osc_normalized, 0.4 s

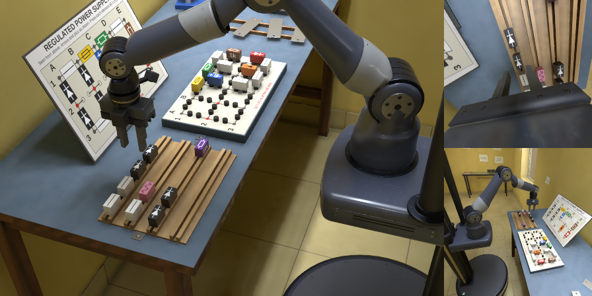R 594 190 93, 0 -1 -100, -100 2 0, 36. Base. Camera 6 1090 909, 30 -72 -62, -94 -35 -4

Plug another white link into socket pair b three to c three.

[0.003, 0.338, -0.182, 0.000, 0.000, 0.000, 0.35, 0.000, 0.000, 0.000]
